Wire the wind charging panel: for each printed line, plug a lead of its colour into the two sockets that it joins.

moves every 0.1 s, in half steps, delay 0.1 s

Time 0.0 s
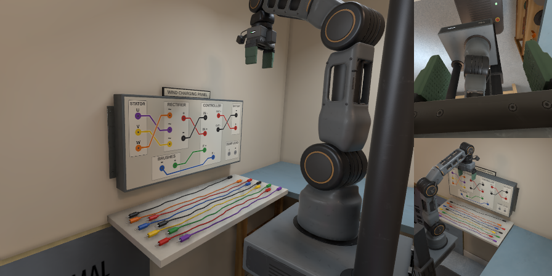C508 R542466449499600500570501572094e579456384

hold
B495500500
B485500500
B476500500
B478500500
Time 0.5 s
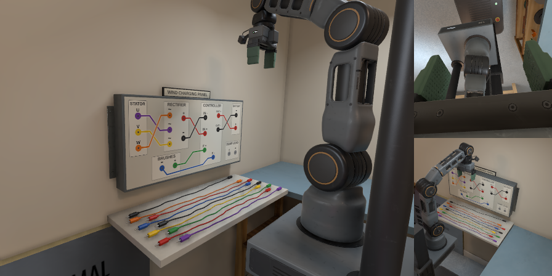C508 R544467446500600499570501572094e581456382

B488500500
hold
hold
hold
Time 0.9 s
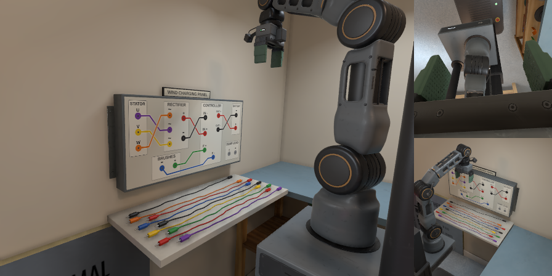C508 R548467443499600499570501572094e585456378

hold
hold
hold
hold
R488528499505492506470
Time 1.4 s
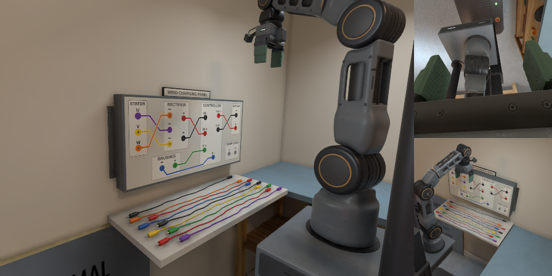C508 R548466443499600500570501572094e585456378

R476560499511482511460
R463580492514474515460
R451588489512470517460
R440592488509468513460
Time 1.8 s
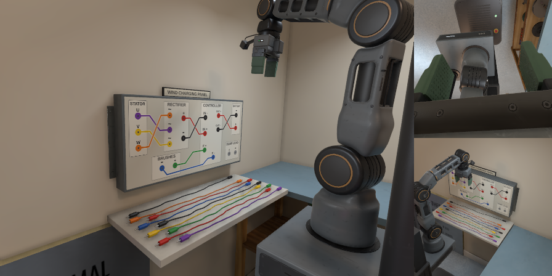C508 R543477442492600505561501579081e589456372

R434590485507468511460
R430588481505466510460
R429586479503464508466
R427584480503464506500
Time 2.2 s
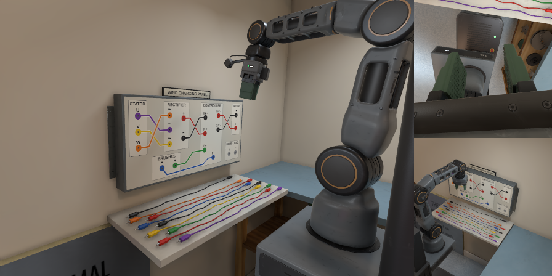C508 R530497439482598508541500591045e592457370

R425584478501466506500
R425584478501466506500
R427584478501464506500
R427584478501464506500
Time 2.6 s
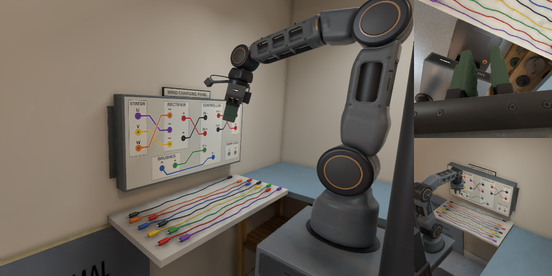C508 R514515434477597504516500599020e589456376

R425584478499466506500
R427582478499466506500
R427580478499466506500
R429578477499466506500
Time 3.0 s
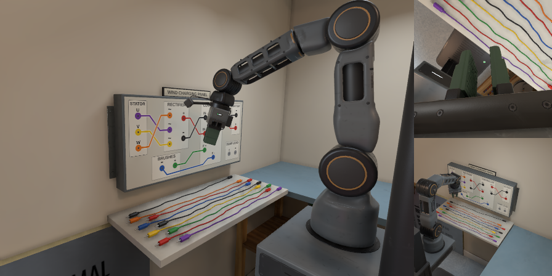C508 R499533429473596497491500600020e578456384

R429576479499468506500
R431574479499468506500
R433574477499470508500
R433572477497470508500
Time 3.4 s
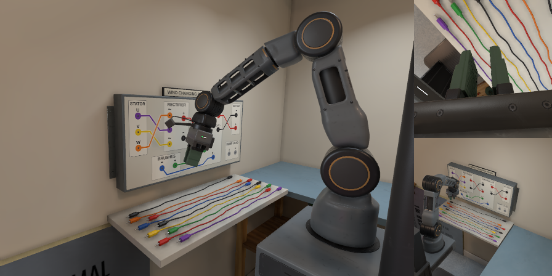C508 R485550424471595489467500594020e563460392

R435570479497470506500
R435568479497472506500
R437568477497474506500
R439566476495474507500
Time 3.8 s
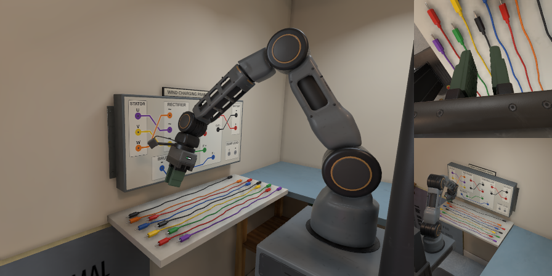C508 R471565419470593481448500585020e548467398

R439566478495472507500
R444560480495474507500
R452552481496478504500
R471530489498488504500
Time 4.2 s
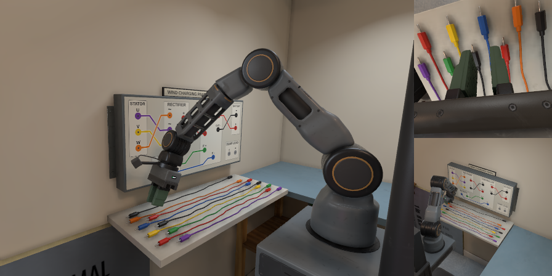C508 R459579414470591472432500574020e534478402

R488510497
hold
hold
R495520492
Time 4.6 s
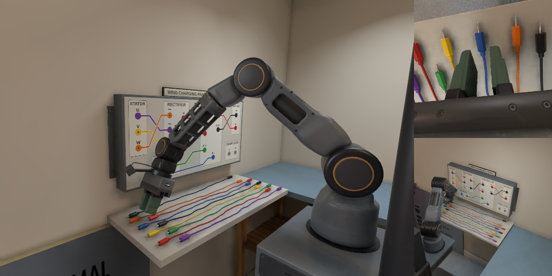C508 R455583412470591470429500570020e530482403

R493538487500502500500
R495542487
R497532492
R500524496
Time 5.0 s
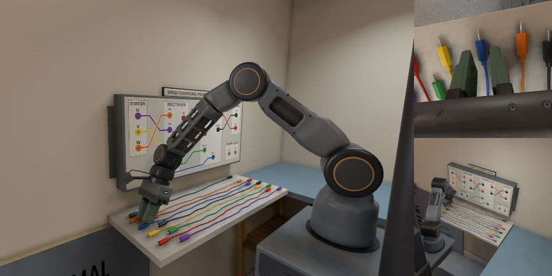C508 R454589410470591471429500571020e527485403

R498520500
R498512500
hold
R500504500
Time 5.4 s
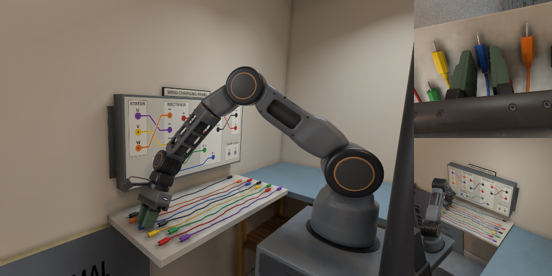C508 R454592410470591471429500571020e525488403

hold
hold
hold
R500504500500500500480
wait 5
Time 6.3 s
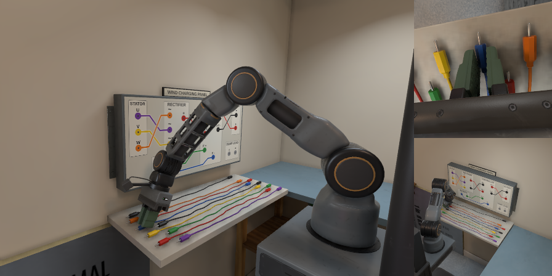C508 R454592409470591470429500571013e525488403

hold
hold
R503474506500502500500
R505446512500508500500
R508438515502520498500
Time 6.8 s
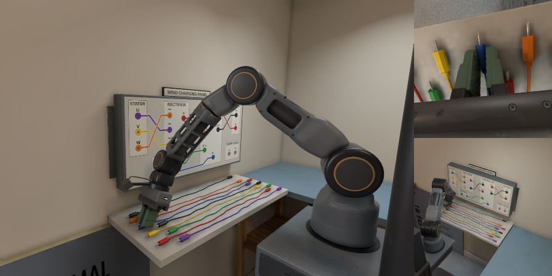C508 R454591410470591470430500571012e526487403

R508452517504532496500
R504466518502538498500
R504472518502538498500
R506478517502538498500
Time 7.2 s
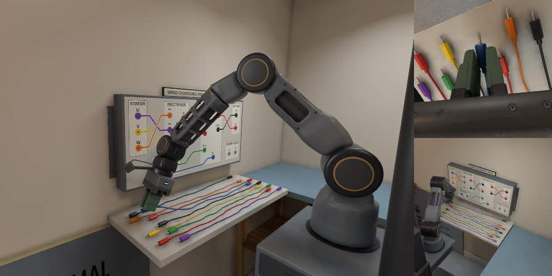C508 R455580413466592478446500584012e532479401

R504482516500538500500
R506484515500538500500
R506484517500538500500
R506484515500540500500
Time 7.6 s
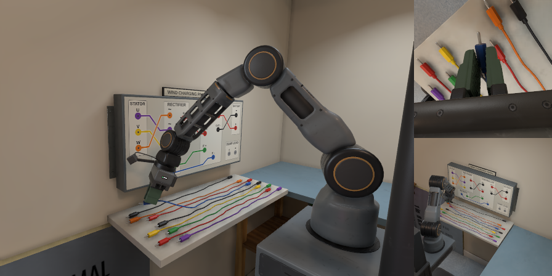C508 R456576417462592489472500596012e536475399

R506484517500540500500
R508484519500538498500
R510484521500538500500
R510482521500540500500
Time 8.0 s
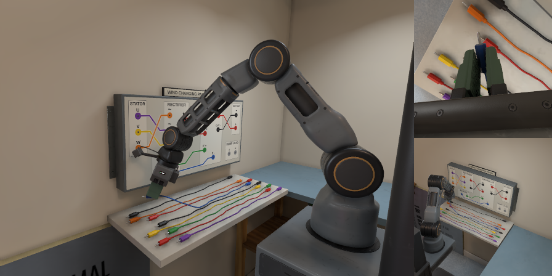C508 R458572421461592500500500600012e539473398

R511482523502540500500
R513480527502538500500
R515480529500538502500
R516478533500540502500
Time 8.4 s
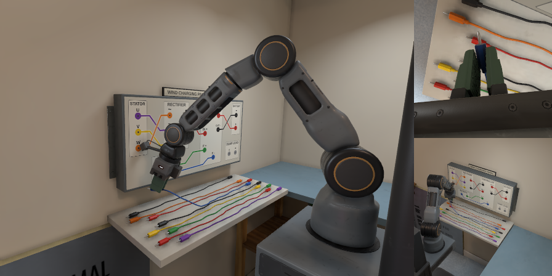C508 R460569426463592512528499596012e542470396

R518478536500540502500
R518476538502540504500
R520476538502538504500
R518478532502534502500
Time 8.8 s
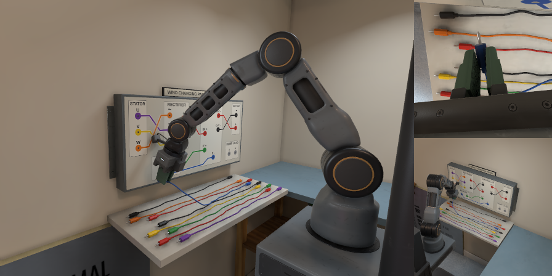C508 R464564433466591522555500584012e545468396

R513482527502528502500
R508490515500516500500
hold
hold
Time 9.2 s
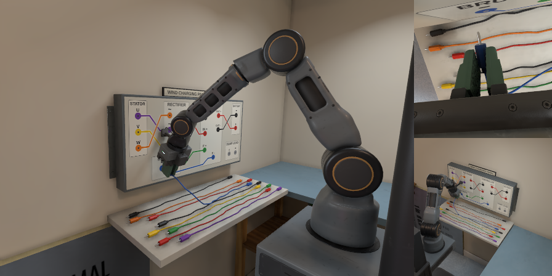C508 R467560439470591530570500572012e547467396

hold
R503496508
R502492518
R500490520
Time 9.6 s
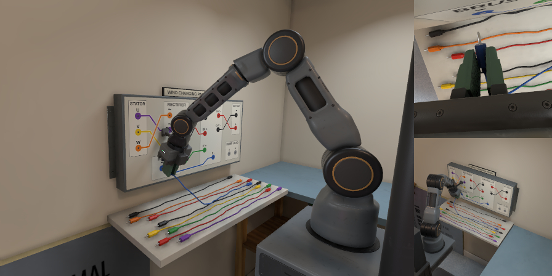C508 R467560440470591529570500571012e547467397

R496494517
R492496515
R491500513
R489500511
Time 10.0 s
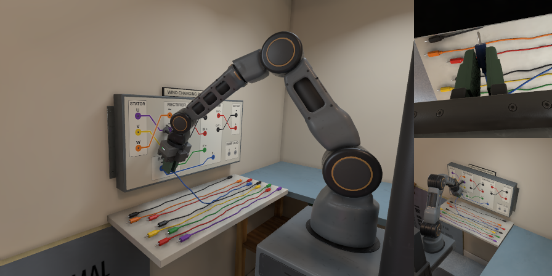C508 R465559444470591529570500572012e546468398

R487500511
R486500516
R482500518
R482500518
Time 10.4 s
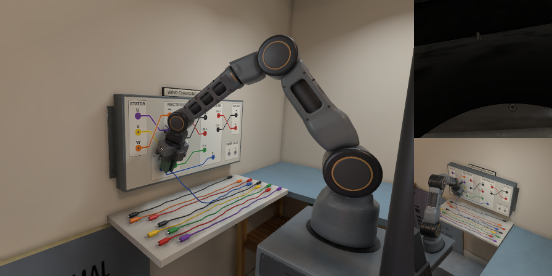C508 R464559445471591529570500572012e544470400

R480500520
R482500518
R487500513
hold
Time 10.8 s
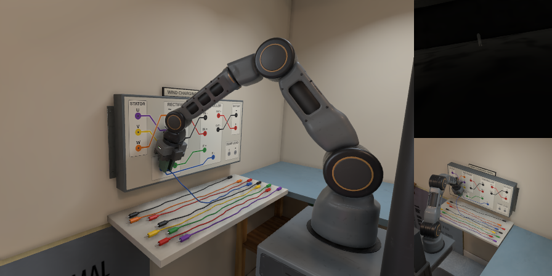C508 R462559446472592528570500572012e543471401

hold
R495500507
R502500500
R504500498
R504500500502500502500
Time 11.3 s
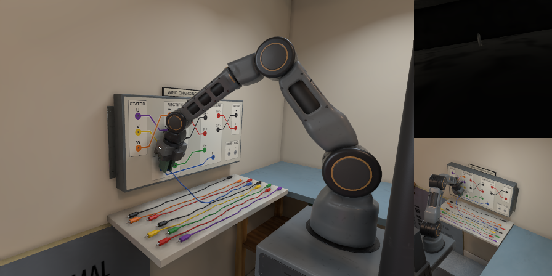C508 R462559446470591529570500572012e543470400

hold
hold
R502500502500500500515
R500500502
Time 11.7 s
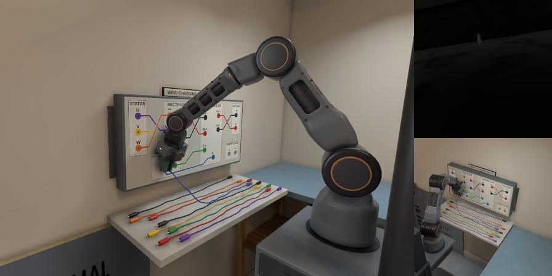C508 R462559446469591529570500572012e544470400

hold
hold
hold
hold
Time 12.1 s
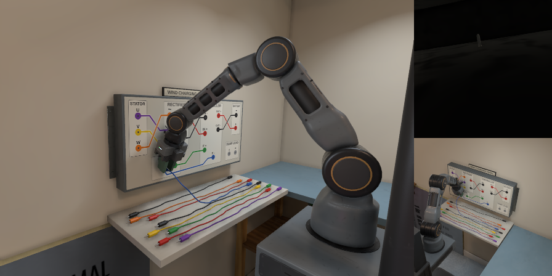C508 R462559447469591529570500572027e544470400

hold
hold
R511474493500502500500
R527452491500506500493
R551454507500518500500
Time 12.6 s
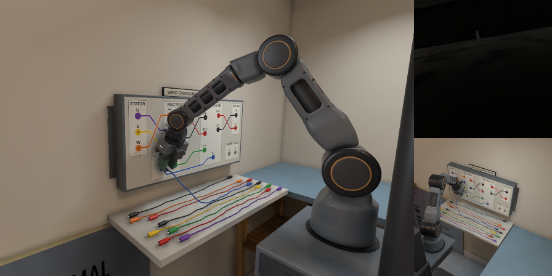C508 R464555446470591530570500571027e545469399

R569474527500532498491
R575494542498538498500
R576510550498538500500
R576520554500538500500
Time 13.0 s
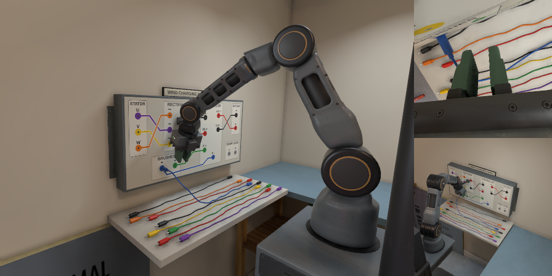C508 R480551453479591535586501551018e554464398

R574524554502540500500
R574526554500540498500
R574530556500540498500
R574530556500538500500
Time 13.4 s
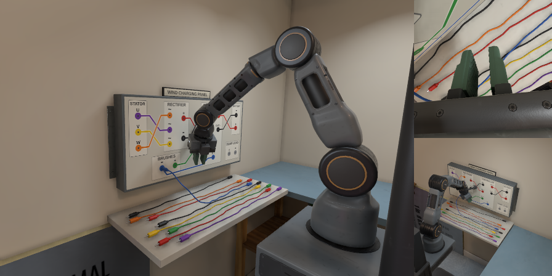C508 R494556464489591539596500527018e556464401

R574530556502538500500
R574530554502538500500
R574532554500540500500
R574532554500540500500
